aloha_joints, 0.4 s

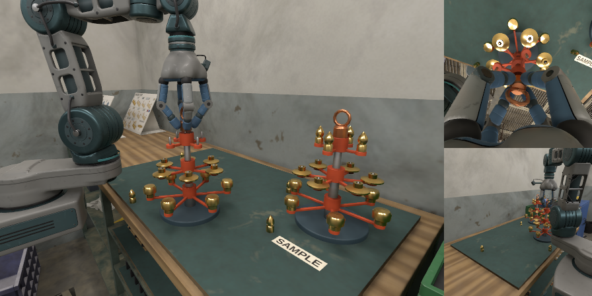R joints 23 22 -18 112 2 86 67, 383 -235 247, 0 0 -100, -40 -92 0, 19, tips 0 -19 157, 19 0 156, 0 19 157, -20 0 157. Torso joints 580. Base. Camera 87 -739 339, 61 75 -26, 78 -63 -1
[0.397, 0.379, -0.312, 1.951, 0.033, 1.507, 1.171, 0.12, 0.000, -0.019, 0.157, 0.019, 0.000, 0.156, 0.000, 0.019, 0.157, -0.020, 0.000, 0.157, 0.580, 0.000, 0.000, 0.000]

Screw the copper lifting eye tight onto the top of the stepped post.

[0.262, 0.597, -0.271, 1.916, 0.042, 1.498, 1.968, 0.03, 0.000, 0.003, 0.144, -0.013, 0.000, 0.136, -0.001, -0.014, 0.133, 0.013, 0.000, 0.135, 0.580, 0.000, 0.000, 0.000]
